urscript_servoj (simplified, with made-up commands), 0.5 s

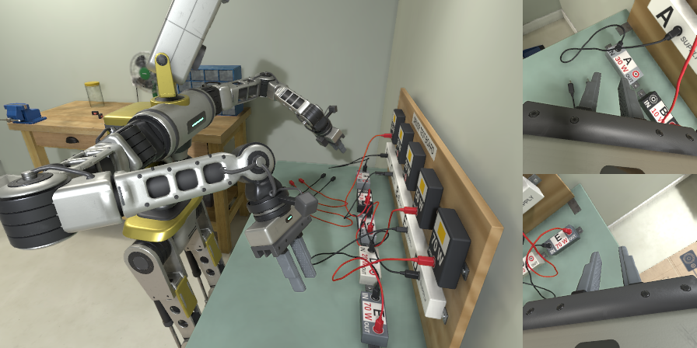R joints 123 77 -117 117 74 -78 62, 452 -380 1083, 44 -17 -88, -36 -93 0, 27. L joints 95 67 -107 112 -136 82 99, 496 400 1010, 48 48 -74, 71 -70 0, 27. Torso joints 464. Base. Camera 491 -785 1474, -22 87 -44, 97 24 -3
right: servoj([2.1514, 1.3495, -2.0395, 2.0494, 1.2985, -1.3607, 1.0749])
right: rq_move(193)
left: servoj([1.6648, 1.1639, -1.8677, 1.9608, -2.3678, 1.4248, 1.7257])
left: rq_move(193)
set_torso([0.464])
set_base([0.000, 0.000, 0.0000])

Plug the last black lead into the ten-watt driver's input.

left: servoj([1.5015, 1.0176, -1.9145, 1.8454, -2.3804, 1.5569, 2.1327])
set_base([0.000, 0.000, -0.0001])
